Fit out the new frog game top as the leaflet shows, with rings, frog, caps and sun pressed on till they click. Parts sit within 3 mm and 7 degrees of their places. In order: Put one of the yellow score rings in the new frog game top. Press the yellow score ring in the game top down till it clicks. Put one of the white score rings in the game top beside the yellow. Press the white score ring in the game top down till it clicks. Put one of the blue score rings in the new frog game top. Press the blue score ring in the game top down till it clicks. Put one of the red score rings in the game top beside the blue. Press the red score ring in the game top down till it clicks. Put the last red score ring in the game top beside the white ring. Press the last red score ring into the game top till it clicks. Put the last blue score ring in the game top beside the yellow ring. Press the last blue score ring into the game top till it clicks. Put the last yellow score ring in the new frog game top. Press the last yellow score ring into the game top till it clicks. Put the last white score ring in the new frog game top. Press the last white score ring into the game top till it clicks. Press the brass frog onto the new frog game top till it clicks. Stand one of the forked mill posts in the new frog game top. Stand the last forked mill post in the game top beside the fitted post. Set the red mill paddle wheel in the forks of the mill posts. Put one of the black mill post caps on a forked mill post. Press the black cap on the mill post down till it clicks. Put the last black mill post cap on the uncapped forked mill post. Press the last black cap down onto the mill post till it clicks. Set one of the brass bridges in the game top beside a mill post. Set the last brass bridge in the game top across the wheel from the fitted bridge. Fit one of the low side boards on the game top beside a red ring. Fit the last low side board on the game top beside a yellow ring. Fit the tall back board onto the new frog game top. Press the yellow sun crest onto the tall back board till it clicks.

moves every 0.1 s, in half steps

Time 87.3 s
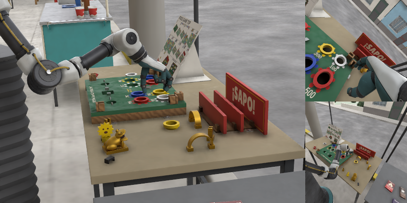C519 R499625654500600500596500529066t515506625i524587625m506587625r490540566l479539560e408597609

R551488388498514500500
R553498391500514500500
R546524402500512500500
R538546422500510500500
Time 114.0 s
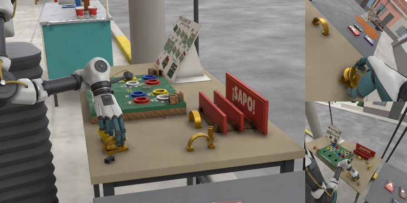C519 R465645586500600500539500408068t515505624i524589626m507589625r490540566l478539560e382597575

R500540502t500505500i500496500m500495500r500499500
R500524502t500505500i500496500m500495500r500499500
R500510502t500505500i500496500m500495500r500500501l501500500
Ri500495500m500495500r500501500
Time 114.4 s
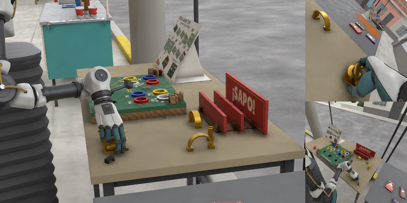C519 R465651586500600500539500408057t515512624i524584626m507583625r490540566l478539559e380599579

R500498502t500504500m500495500
Rt500504500i500495500m500495500
Ri500495500m500495500
Rt500499500i500495500m499500500
Rt500506499i500497499m500497499
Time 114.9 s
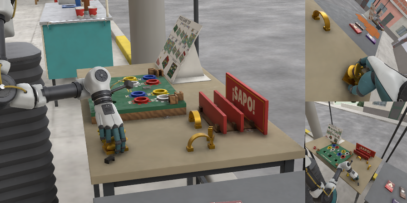C519 R465651586500600500539500408050t515514624i524579626m506579625r490540566l479539559e380599579

Rt501516498i499493499m500493498r500500497l500500498
Rt501526495i499489498m500488497
Rt501526495i499488498m499488497r500500497l500500497
R500484502t502526494i499486498m499486497r500500497
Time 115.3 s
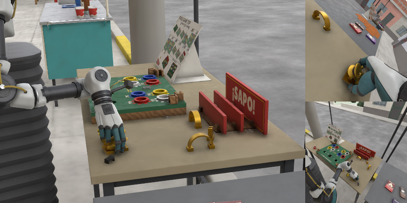C519 R465651586500600500539500408047t515517624i524578625m506578625r490540563l479540557e380599579

R500456502r500500497l501501498
R502422508500496498500r500500497l501501498
R504390518500490500500r500500497l500501498
R505388532500482500500
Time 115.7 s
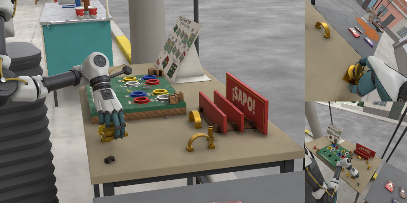C519 R465636588500600500542500409046t515517624i524578625m506578625r490540559l479541554e384594572

R507404548500470500500r500501497l500500498
R510438560500462500500
R512466568500458500500t501526494m500486496l500501498
R512488570500458500500
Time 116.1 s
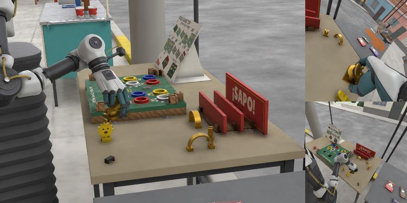C519 R467626599500600500563500423046t515517624i524578625m506578625r490541557l478541552e386594572

R512496572498456500500r500501499l500501499
R512498570498456500500
R512500570500456500500
R512500568500456500500r499501499
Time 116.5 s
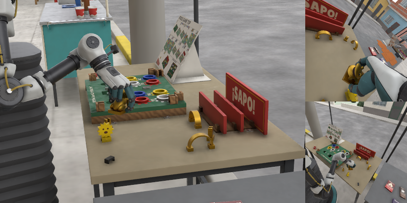C519 R470626612500600500583500445046t515516624i524578625m507578625r490542556l478542551e383604588

R512498568500458498500
R512498570500456500500
R510498568500458500500
R510498568502456500500
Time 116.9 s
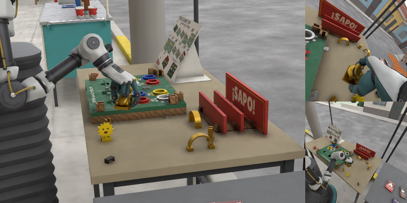C519 R472627625500600499596500471046t515516624i524578625m507578625r490543556l478542551e382609600

R510498568502456500500
R512498568500456500500
R512498570500456498500
R510498568500458498500
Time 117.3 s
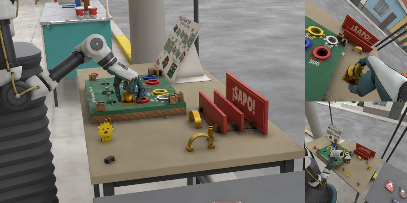C519 R475627638501600500600499501046t515517624i524578625m507578625r490543556l478542551e382612610

R510498568502458500500
R510498568500456500500
R510498568500456500500
R510498568500456500500
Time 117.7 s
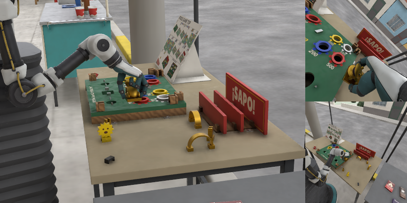C519 R477628651500600500596500529046t515516624i524578625m507578625r490543556l478542551e385612619

R510498568502458500500
R510498568502456500500
R510498566500456500500
R512496568500456500500
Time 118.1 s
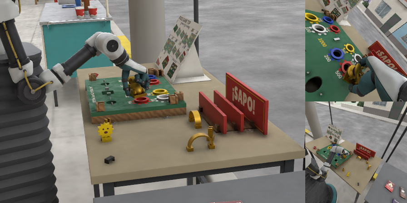C519 R479629664500600500583500556046t515516624i524578625m507578625r490543556l478542551e390612627

R510498568500458500500
R510498568502456500500
R510498566502458500500
R510496566500458498500
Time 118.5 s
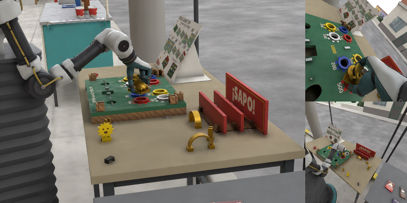C519 R482630677500600500563500578046t515516624i524578625m507578625r490543556l478542551e397610635

R508496566500458498500
R508496568500456500500
R510496568502456500500
R510496566502456500500t503526494
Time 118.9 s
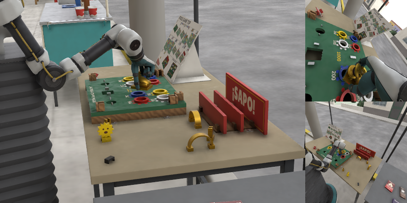C519 R484630690500600500537500593046t515516624i524578625m507578625r490543556l478542551e405605643

R510498566500458500500
R510496566500458500500
R508496568500456500500
R508496566502456498500
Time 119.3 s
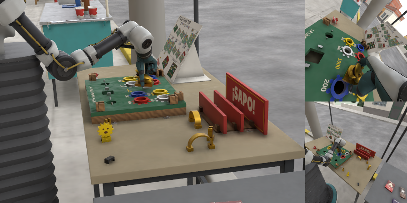C519 R487631703500600500508500600046t516516624i524578625m507578625r490543556l478542551e414598652

R508498566500458498500
R508500558500462500500
R505500548500468500500
R503504532502480500500
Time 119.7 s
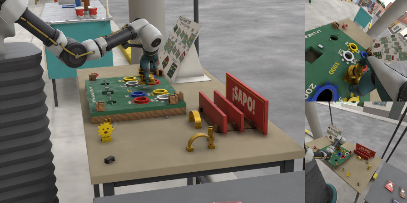C519 R489632713500600500484500599046t516516624i524578625m507578625r490543556l478542551e422589659

R500510516
R498512506
R496508500500500498500
R496502500
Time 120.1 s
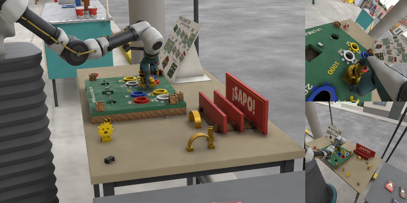C519 R489635714500600500482500598046t516516624i524578625m507578625r490543556l478542551e424587660

hold
R498494502500500500500
hold
Rt501526494
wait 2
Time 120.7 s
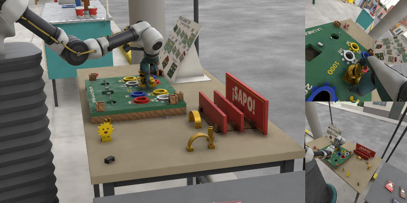C519 R489635715500600500482500598046t516516624i524578625m507578625r490543556l478542551e424587661

R496492498
R494492496
hold
hold
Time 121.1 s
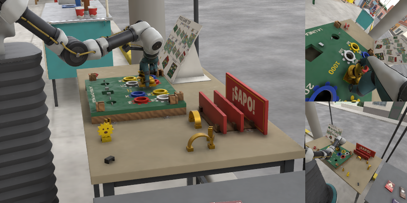C519 R488635714500600501482499598046t516516624i524578625m507578625r490543556l478542551e423588660

hold
R496498502498496498500
R494504504496494494500
R494512504496494496500
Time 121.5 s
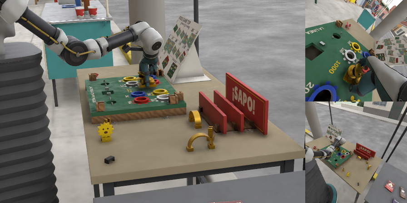C519 R488636714502600499479501598046t516516624i524578625m507578625r490543556l478542551e423587661

R496516502
R498512500
hold
R498498500500500498500
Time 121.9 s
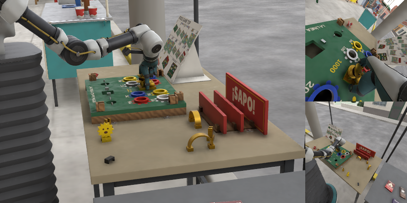C519 R488639714502600499479502598046t516516624i524578625m507578625r490543556l478542551e423587661

hold
hold
R496500500t500520496i499490499m500490497
Rt500507499i500497500m500496499
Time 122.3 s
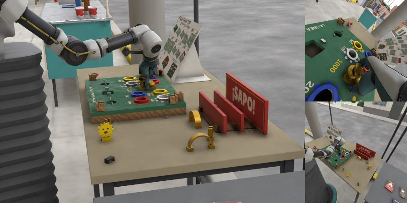C519 R488639714503600499479502598047t516516624i524578625m507578625r490543556l478542551e423587661

R492488498500504502500t500499500i500501500m500501500
R488472496502508506500t500506500i500498500m499498500r500498510l501497508
R490470496t501517497i499492499m499493498r500498508l501497507
R494480498t501524495i499489498m499489497r500499504l501499503
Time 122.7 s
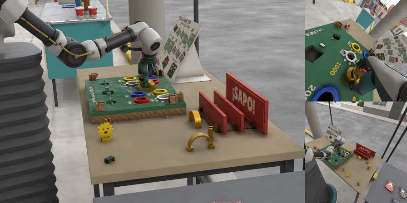C519 R487635714500600500482500598035t516525623i523574625m506575624r490541563l479539558e422589660

R496496500t501519496i499491499m500491498r500500497l501501498
R498496500t501517496i499491499m500489498
Rt501518495i499490498m500488497r500500497l500500498
R498496500t501520494i499489498m499487497r500501497l500500498
